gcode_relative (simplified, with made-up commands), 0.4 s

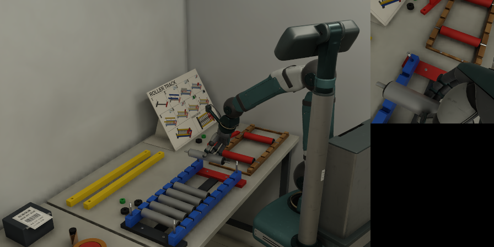R 466 87 148, 24 64 -73, 23 -77 -59, 25, tips 15 28 124, 23 68 125, 6 68 125. Base. Camera -640 1078 955, 71 -57 -41, -63 -77 -2

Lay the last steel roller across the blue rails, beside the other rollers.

G91 G1 X-11.2 Y40.6 Z-48.0 A1.7 B1.1 C1.2 S10.2
